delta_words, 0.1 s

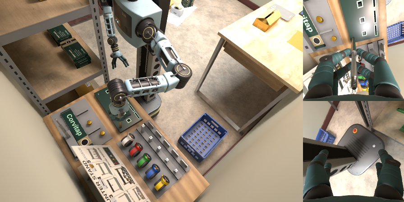R -156 1289 1141, 30 79 -53, -88 45 16, 112, tips 19 -66 131, 19 66 131, -19 66 131, -19 -66 131. L -76 836 423, 0 100 0, 93 0 37, 9, tips 19 13 130, 19 -12 130, -19 -6 128, -19 6 128. Base. Camera 1880, 8 85 52, 100 -9 0

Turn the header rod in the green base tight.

R right 0 tipaway 0t500500500i500500500m500500500r500500500 L left 11 near 1 cw 37 close 9t500490496i500513495m500506497r500494497 B500500500
